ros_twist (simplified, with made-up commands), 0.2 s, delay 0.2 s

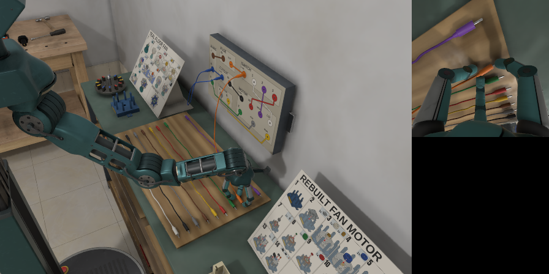R 596 -231 875, 1 -2 -100, -81 -59 1, 32, tips 0 -16 152, 35 20 153, -14 8 152. Base. Camera 121 -834 1766, 38 67 -63, 88 -48 2

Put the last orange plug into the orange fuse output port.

twist: {linear: {x: 0.000, y: 0.000, z: 0.000}, angular: {x: 0.00, y: 0.00, z: 0.00}}
gripper: {position: 0.024}
thumb: {thumb_x: 0.000, thumb_y: 0.000, thumb_z: 0.000}
index: {index_x: 0.010, index_y: 0.007, index_z: -0.005}
middle: {middle_x: 0.000, middle_y: 0.000, middle_z: 0.000}
cmd_vel: {linear: {x: 0.000, y: 0.000}, angular: {z: 0.00}}
